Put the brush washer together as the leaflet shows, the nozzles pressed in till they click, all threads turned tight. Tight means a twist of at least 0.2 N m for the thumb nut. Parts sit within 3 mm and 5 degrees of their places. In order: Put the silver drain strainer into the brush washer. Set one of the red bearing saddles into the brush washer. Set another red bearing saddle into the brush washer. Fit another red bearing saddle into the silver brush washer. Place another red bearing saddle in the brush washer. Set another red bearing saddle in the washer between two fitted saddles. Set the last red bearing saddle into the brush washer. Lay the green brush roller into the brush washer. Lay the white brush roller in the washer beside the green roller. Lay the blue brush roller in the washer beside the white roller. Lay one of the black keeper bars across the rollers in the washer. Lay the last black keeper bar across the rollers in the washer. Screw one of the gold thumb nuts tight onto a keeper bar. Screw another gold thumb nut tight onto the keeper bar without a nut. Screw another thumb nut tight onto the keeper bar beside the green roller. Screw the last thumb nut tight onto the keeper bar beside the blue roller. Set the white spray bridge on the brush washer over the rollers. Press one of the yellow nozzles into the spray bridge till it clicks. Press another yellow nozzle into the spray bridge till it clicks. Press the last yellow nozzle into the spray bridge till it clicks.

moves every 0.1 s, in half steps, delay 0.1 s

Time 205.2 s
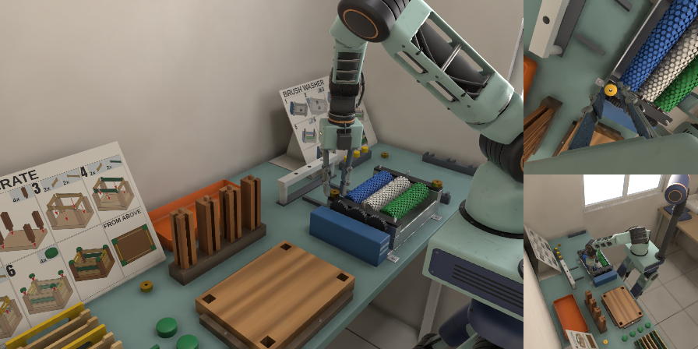C526 R547633501500600500600500510035e543513428

R500500500500492500500
R500498500500458500500
R500498500500422500500
R500498500500398498500
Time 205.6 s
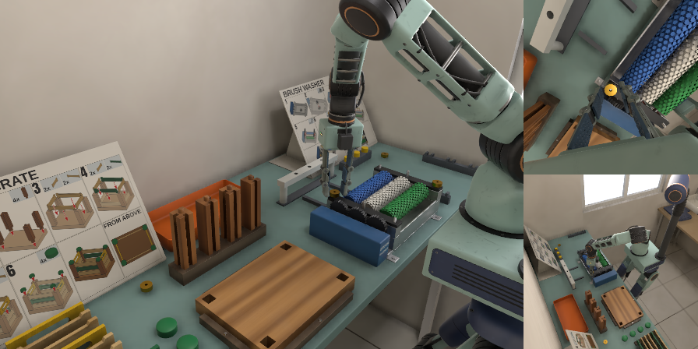C526 R547633501499600500597500523036e545512429

R500498500500388498500
R500500500500386500500
R502500500500386500500
R502500500500384500500e532476526
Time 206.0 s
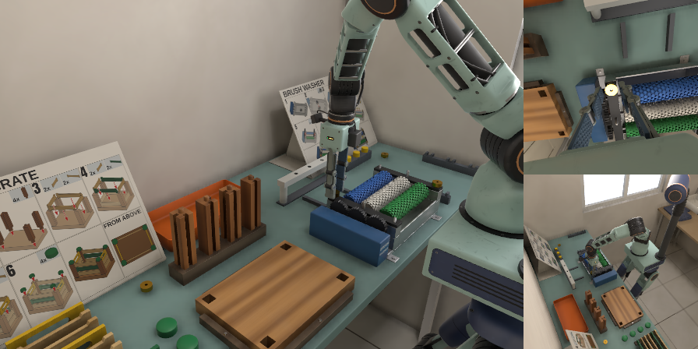C526 R547632501500600500558500581036e552505435

R500500500500384500500
R500500500500386498500
R500498500500386498500
R498500500500386500500
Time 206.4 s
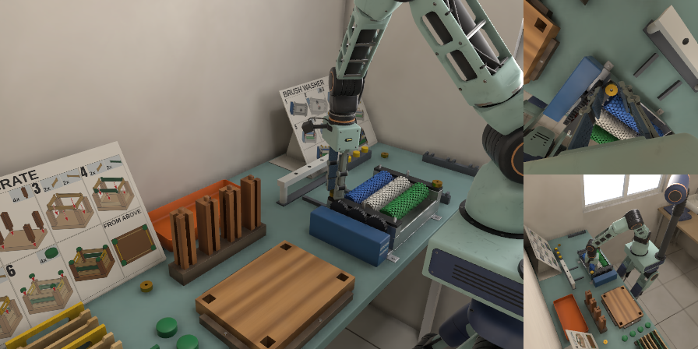C526 R547633501500600500464500593036e559500440

R500500500500386500500
R502500500500384500500
R500500500500384500500
R500500500500386498500
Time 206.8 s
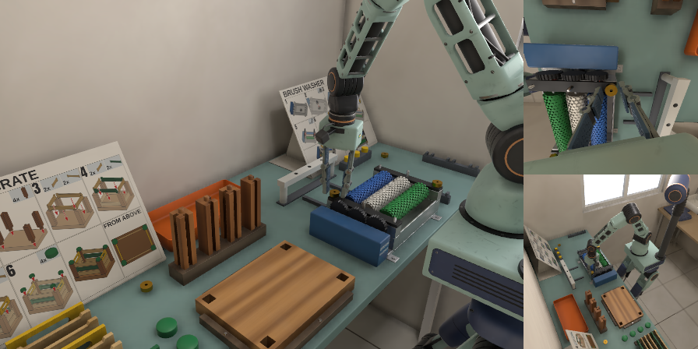C526 R547632501500600501405499532036e567496447

R498500500500386498500
R500500500500384500500
R500500502500386500500e523494519
R500500500500386498500
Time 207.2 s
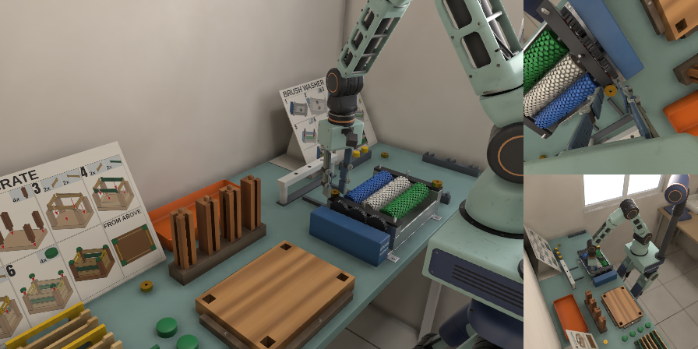C526 R547632501500600501415500447036e573494452

R500500498500384498500
R500500500500386500500
R502500500500386500500
R500500500500386500500
